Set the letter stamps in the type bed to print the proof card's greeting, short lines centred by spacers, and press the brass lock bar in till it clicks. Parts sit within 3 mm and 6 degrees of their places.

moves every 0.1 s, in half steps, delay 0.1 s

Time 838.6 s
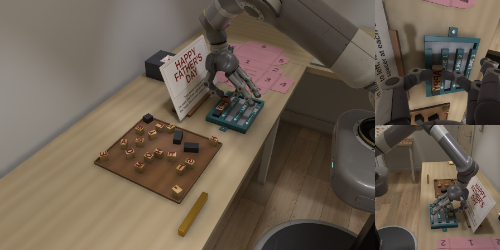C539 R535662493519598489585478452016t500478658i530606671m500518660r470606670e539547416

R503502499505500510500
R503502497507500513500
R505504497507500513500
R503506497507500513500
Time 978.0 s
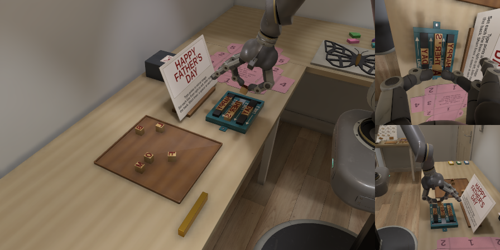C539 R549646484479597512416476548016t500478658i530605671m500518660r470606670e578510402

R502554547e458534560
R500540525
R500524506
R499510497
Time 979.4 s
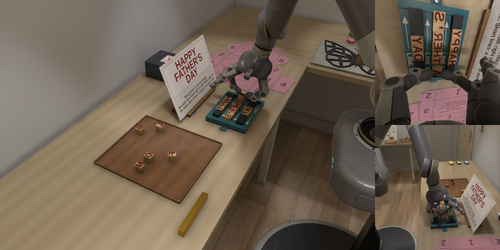C539 R549660492480597511415477547016t500478658i530605671m500518660r470606670e564521416

R500508500
R500504500
R503502499499500497500
R501500498497500495500
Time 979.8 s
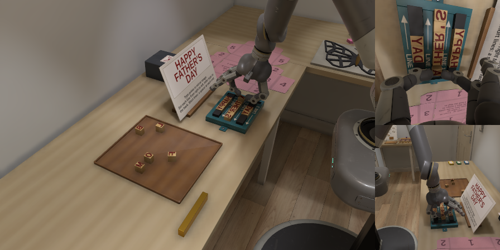C539 R549661492480597511415477547016t500478658i530605671m500518660r470606670e563522417

R497502501495500490500
R495504503493500487500
R495506503493500487500
R496506501493500489500
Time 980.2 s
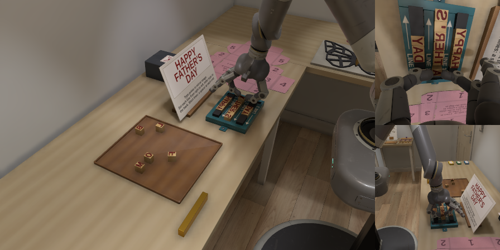C539 R549662492487599507414485548016t500478658i530605671m500518660r470606670e557526416

R496508501493500489500
R494508498495500490500
R494506498497500491500
R497502497497500495500
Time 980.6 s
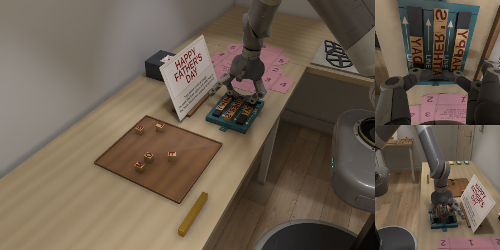C539 R548664492495600503413494549016t500478658i530605671m500518660r470606670e552530415

hold
R500500500
hold
hold
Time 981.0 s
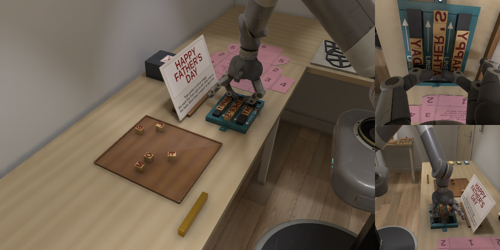C539 R548664492496600502413496549016t500478658i530605671m500518660r470606670e552531415

hold
Rt500502499m500498500
R500498500t500499500m500499500
Rt500498500m500502500
R500498500t500497500m500503500
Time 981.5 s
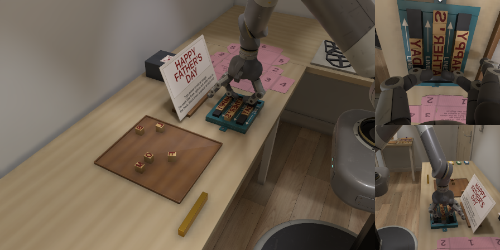C539 R548664492496600502413496549016t500478658i530605671m500518661r470606670e552531415

R500488500i500504498m500505500r500503498
R501474498i500511493r500511493
R499460491500498500500i500514490r500513491
R497452478500496500500i500512491r500512491e520474464
